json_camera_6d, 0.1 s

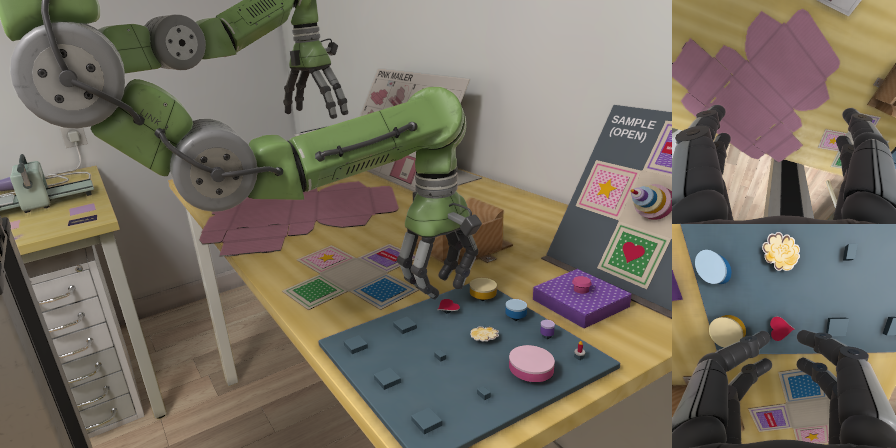R 160 89 819, 10 91 39, -89 26 -38, 29, tips 19 -23 146, 18 23 146, -18 23 146, -18 -23 147. L -48 -265 1206, 10 91 40, 72 21 -66, 126, tips 18 74 147, 18 -74 147, -18 -74 147, -18 74 147. Base. Camera 476, -10 -91 -39
{"right": {"position": [0.160, 0.089, 0.819], "rotation": [0.449, 0.312, -0.837, -0.888, 0.259, -0.380], "gripper": 0.029, "thumb": [0.019, -0.023, 0.146], "index": [0.018, 0.023, 0.146], "middle": [-0.018, 0.023, 0.146], "ring": [-0.018, -0.023, 0.147]}, "left": {"position": [-0.048, -0.265, 1.206], "rotation": [0.684, -0.353, 0.638, 0.722, 0.206, -0.661], "gripper": 0.126, "thumb": [0.018, 0.074, 0.147], "index": [0.018, -0.074, 0.147], "middle": [-0.018, -0.074, 0.147], "ring": [-0.018, 0.074, 0.147]}, "base": [0.000, 0.000, 0.000]}

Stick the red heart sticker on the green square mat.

{"right": {"position": [0.161, 0.091, 0.821], "rotation": [0.445, 0.312, -0.839, -0.889, 0.261, -0.375], "gripper": 0.029, "thumb": [0.019, -0.022, 0.146], "index": [0.018, 0.023, 0.146], "middle": [-0.018, 0.022, 0.146], "ring": [-0.018, -0.023, 0.147]}, "left": {"position": [-0.048, -0.265, 1.206], "rotation": [0.685, -0.352, 0.638, 0.722, 0.206, -0.661], "gripper": 0.126, "thumb": [0.018, 0.074, 0.147], "index": [0.018, -0.074, 0.147], "middle": [-0.018, -0.074, 0.147], "ring": [-0.018, 0.074, 0.147]}, "base": [0.000, 0.000, 0.000]}
